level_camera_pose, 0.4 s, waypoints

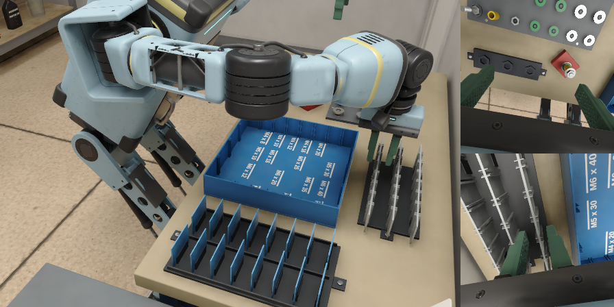R 312 549 722, -1 100 -1, -94 0 35, 26. L 295 386 1159, -1 100 0, -34 0 -94, 110. Base. Camera 631, 0 60 80, 100 0 0
R578637430499600499406500535026 L574597540499600500466500406110 B500500500

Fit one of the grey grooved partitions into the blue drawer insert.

R578646430499600499406500535026
